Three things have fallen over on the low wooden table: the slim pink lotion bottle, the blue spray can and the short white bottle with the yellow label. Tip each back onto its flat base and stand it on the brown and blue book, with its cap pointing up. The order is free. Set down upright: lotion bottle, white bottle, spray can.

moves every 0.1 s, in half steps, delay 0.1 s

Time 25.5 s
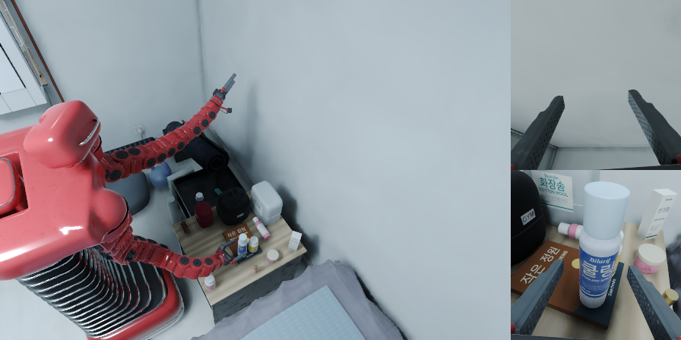C550 R503878437564543564571499430080e414838404 L488742614552456573493583556080e419781527

R497342495473490493500e504430524 L400398506534476471500
R512342511463486491500e526432519 L396398497536476472500
R533346533453482489500e557436518 L392402488536476472500e497482512
R549354551444476486500e591438524 L391406482536476472500e497480512
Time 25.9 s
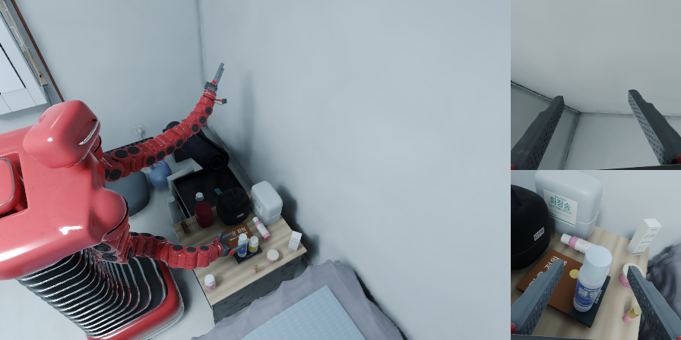C550 R503851437561553559576482437080e414825409 L469724615532434567496570571080e417779531

R566382576435470486500 L399416475533478473500
R582414592430464485470 L411430476529480476500
R594450603425458488500 L432450481523484483500
R599482607420452491500 L452466484515488487500
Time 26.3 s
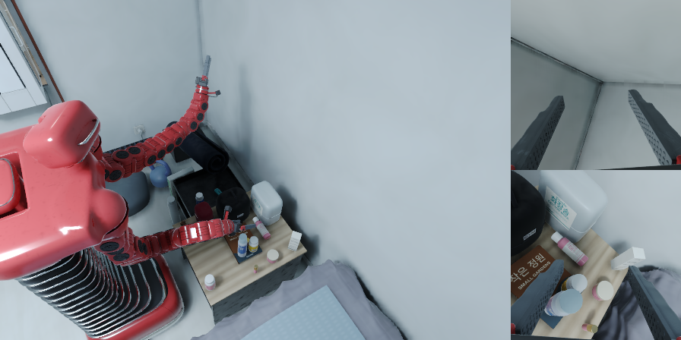C550 R513837450556567548583459461080e429817413 L455713612517421559496559581080e416777532

R592500595421448495500 L474482489510492492500
R577516579424446498500 L485490492505496495500
R559522560430444501500
R545528544435444505500 L497496497
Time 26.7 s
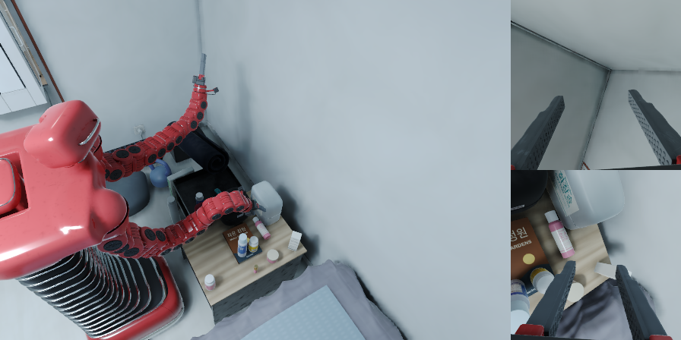C550 R528838466547584529586450507050e454804425 L451710611511417555495555584080e415776533

R531526532445450507500
R520520521459460506500
R511512515476474504500
R503506505489486503500
